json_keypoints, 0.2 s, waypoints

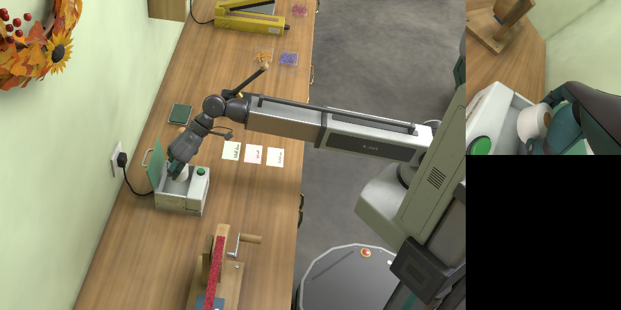R 503 622 147, 24 22 -95, -44 89 10, 57, tips 16 10 122, 24 83 123, 6 83 123, -8 29 65, -17 31 57. Camera -399 1156 1356, 52 -43 -74, -59 -81 5
{"arm": {"points": [474.3, 595.5, 260.0, 519.9, 587.5, 142.7, 486.2, 656.7, 150.4], "thumb": [15.9, 10.5, 122.3], "index": [24.1, 82.9, 123.4], "middle": [6.4, 82.8, 122.9], "ring": [-7.9, 28.6, 65.1], "little": [-16.8, 31.2, 56.8]}}

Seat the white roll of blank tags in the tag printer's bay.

{"arm": {"points": [478.4, 597.2, 259.0, 520.6, 595.4, 142.5, 493.8, 651.5, 148.6], "thumb": [17.1, 33.6, 118.2], "index": [22.6, 73.9, 123.0], "middle": [6.2, 70.6, 120.8], "ring": [-8.0, 28.6, 63.7], "little": [-15.6, 30.4, 58.3]}}
